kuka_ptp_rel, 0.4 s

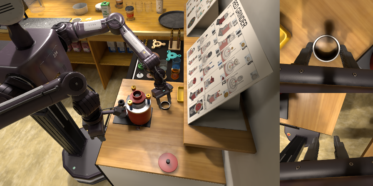R joints 146 51 -131 120 -80 30 -51, 413 -251 232, 0 0 -100, 35 -94 0, 32. L joints 96 20 -124 68 -39 15 -84, 650 85 18, 24 -29 -93, -77 -63 0, 58. Torso joints 773. Base. Camera 659 -541 856, -16 63 -76, 98 16 -7

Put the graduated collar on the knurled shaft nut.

R: PTP_REL {A1 0.04, A2 0.05, A3 0.01, A4 0.08, A5 -0.02, A6 -0.01, A7 0.03}
L: PTP_REL {A1 2.14, A2 0.86, A3 0.65, A4 1.89, A5 -1.58, A6 0.33, A7 0.52}
L: GRIP(48.5)
